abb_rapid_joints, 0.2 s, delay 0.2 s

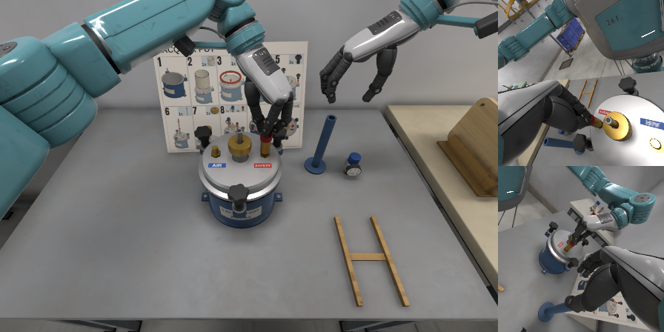R joints 112 43 -88 75 125 -79 -55, 560 -194 1034, 0 0 -100, 3 100 0, 52, tips 15 13 124, 21 81 125, 4 81 125. L joints 103 4 -77 56 120 -92 -74, 508 -32 996, 0 0 -100, 64 77 0, 0, tips 15 -39 124, 21 -51 126, 4 -51 125. Torso joints 229. Base. Head 0 50. Camera 178 0 1279, 64 0 -77, 0 -100 0
T_ROB_R: MoveAbsJ [111.8,42.6,-87.6,74.9,125.3,-79.4,-54.9], vmax, fine, tool0;
T_ROB_R: g_MoveTo 52.5;
T_ROB_R: Set_thumb [14.6,13.2,124.1];
T_ROB_R: Set_index [21.1,80.5,125.3];
T_ROB_R: Set_middle [3.7,80.8,125.3];
T_ROB_L: MoveAbsJ [102.6,4.2,-77.4,56.0,119.7,-92.1,-73.9], vmax, fine, tool0;
T_ROB_L: g_MoveTo 0.0;
T_ROB_L: Set_thumb [15.1,-39.2,124.4];
T_ROB_L: Set_index [21.2,-50.5,125.7];
T_ROB_L: Set_middle [3.7,-50.7,125.1];
Set_torso [229.4];
Set_base [0.0,0.0,0.0];
Set_head [-0.1,50.0];

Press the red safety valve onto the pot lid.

T_ROB_R: MoveAbsJ [111.8,42.4,-87.7,74.4,125.3,-79.5,-55.1], vmax, fine, tool0;
T_ROB_R: g_MoveTo 52.2;
T_ROB_R: Set_thumb [14.7,12.9,124.0];
T_ROB_R: Set_index [21.1,80.4,125.3];
T_ROB_R: Set_middle [3.7,80.7,125.3];
T_ROB_L: MoveAbsJ [101.3,4.2,-77.7,55.9,118.8,-91.5,-74.7], vmax, fine, tool0;
T_ROB_L: Set_thumb [15.0,-43.5,123.6];
T_ROB_L: Set_index [21.1,-47.1,124.6];
T_ROB_L: Set_middle [4.7,-49.2,125.0];
